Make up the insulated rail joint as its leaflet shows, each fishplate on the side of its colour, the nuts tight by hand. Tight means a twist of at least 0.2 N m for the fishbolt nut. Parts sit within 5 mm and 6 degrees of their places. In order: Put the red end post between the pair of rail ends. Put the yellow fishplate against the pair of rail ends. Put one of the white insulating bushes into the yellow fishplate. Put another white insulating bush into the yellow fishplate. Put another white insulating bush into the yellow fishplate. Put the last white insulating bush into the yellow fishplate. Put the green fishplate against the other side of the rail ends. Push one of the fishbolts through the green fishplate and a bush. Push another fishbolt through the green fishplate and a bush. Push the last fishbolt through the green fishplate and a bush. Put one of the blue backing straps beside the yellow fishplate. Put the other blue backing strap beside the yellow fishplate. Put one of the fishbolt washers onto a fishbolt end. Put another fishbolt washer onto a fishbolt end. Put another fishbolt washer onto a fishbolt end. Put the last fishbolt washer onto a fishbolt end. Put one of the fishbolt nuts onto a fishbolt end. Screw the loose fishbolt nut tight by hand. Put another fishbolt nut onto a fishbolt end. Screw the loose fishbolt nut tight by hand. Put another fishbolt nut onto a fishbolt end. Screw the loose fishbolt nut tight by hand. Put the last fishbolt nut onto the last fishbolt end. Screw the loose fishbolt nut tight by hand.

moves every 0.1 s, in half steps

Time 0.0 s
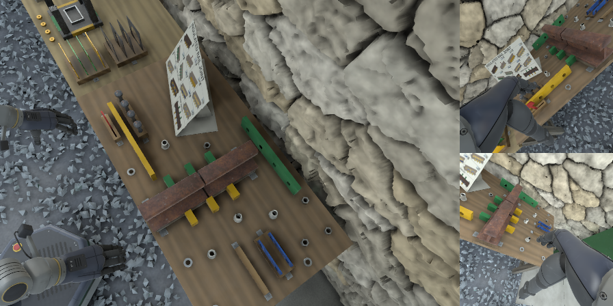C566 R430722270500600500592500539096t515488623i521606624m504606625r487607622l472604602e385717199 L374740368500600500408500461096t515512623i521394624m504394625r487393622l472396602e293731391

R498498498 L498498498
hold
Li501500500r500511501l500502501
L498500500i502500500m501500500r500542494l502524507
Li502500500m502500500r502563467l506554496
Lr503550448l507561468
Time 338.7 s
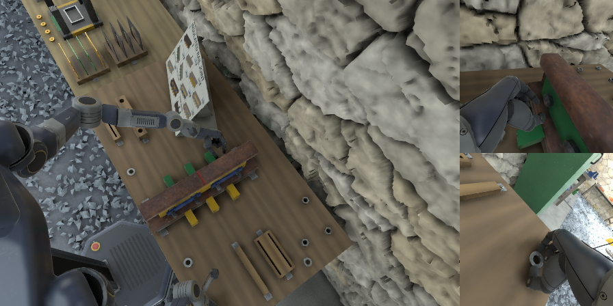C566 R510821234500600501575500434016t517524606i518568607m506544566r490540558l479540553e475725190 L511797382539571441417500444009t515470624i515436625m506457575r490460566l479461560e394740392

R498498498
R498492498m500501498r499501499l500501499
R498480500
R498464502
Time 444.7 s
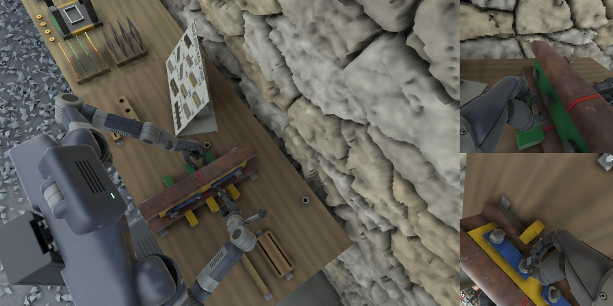C566 R516799338448512585530595505019t514530624i523563625m506565625r490543556l478542551e486795238 L491797368539571441417500445009t515470624i515436625m506457574r490460566l479461560e373752402

Rt500514496i499496499m500491497
Rt500513497
hold
hold
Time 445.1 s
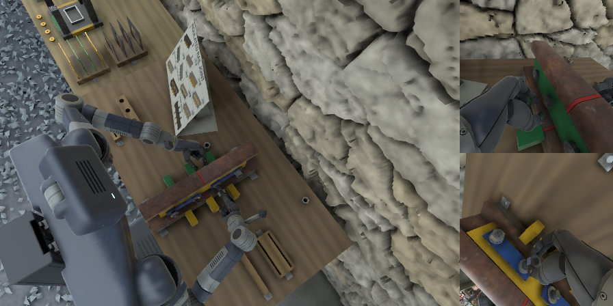C566 R516799338448512584530595505020t514529624i523564625m507565625r490543556l478542551e486795238 L491797368539571441417500445009t515470624i515436625m506457574r490460566l479461560e373752402

R496500502504498504500 L503500492
R497498508507496505500 L509502485
R495498511 L508502483
R493500509 L508502483
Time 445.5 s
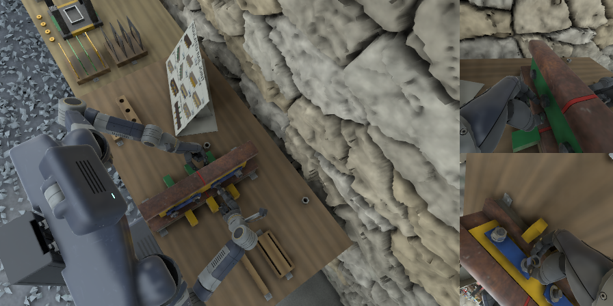C566 R516798340446508584528596508020t514529624i523564625m507565625r490543556l478542551e487795239 L493797366539571441417500445009t515470624i515436625m506457574r490460566l479461560e374756401

R491500509
R489498511500500502500 Li500499501
R493498509495500509500
R496500504489500515500
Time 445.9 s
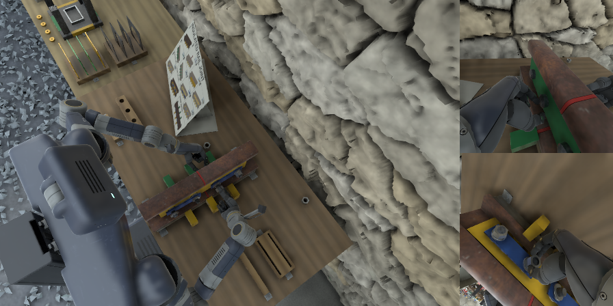C566 R514798342446508584524597506020t514529624i523564625m507566625r490543556l478542551e489795239 L493797365540571442417500444009t515470624i515436625m506457574r490460566l479461560e375758400

R496502502486500521500t501514495
R496502500483500528500t502517495i499494498m499490496
R496500500479498530500t502519494i499493498m499489495e557478502 L501500494
R496500500479498530500t502520494m499488495 Li500498500
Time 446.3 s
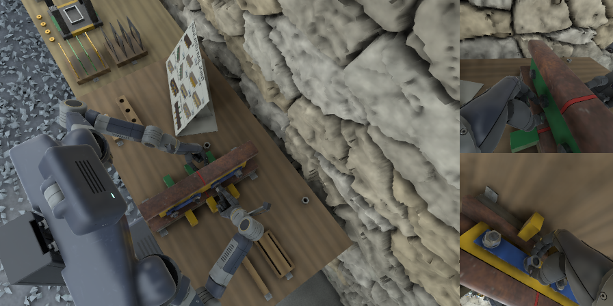C566 R514798343444508582504600492019t514529624i523563625m506565625r490543556l478542551e499791240 L493797366540571442417500444009t515470624i515437625m506457574r490460566l479461560e375758400

R498500500481500530500
R498500500481500528500
R496500500484500524500
R498500500490500517500
